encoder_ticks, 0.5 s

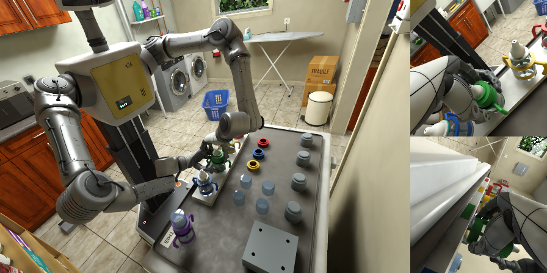R joints 61 35 -117 104 -61 -50 52, 497 50 51, 91 28 -30, -29 96 0, 50, tips 13 18 134, 25 84 135, 7 84 135, -11 84 131. L joints 98 25 -126 76 -34 74 31, 508 51 119, 0 0 -100, 99 -14 0, 66, tips 12 -10 134, 25 -92 136, 6 -92 135, -12 -93 132. Torso joints 825. Base. Camera 860 -409 658, -53 60 -60, 81 56 -16
2737,2443,717,3228,1349,1475,2638,50,13,18,134,25,84,135,7,84,135,-11,84,131,3165,2337,616,2916,1665,2891,2403,66,12,-10,134,25,-92,136,6,-92,135,-12,-93,132,825,0,0,2048

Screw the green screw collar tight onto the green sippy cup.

2737,2443,718,3228,1349,1475,2638,35,14,54,124,24,64,131,7,71,132,-11,79,131,3123,2540,615,3135,1847,2467,2835,66,12,-10,134,25,-93,136,6,-92,135,-12,-93,132,825,0,0,2048
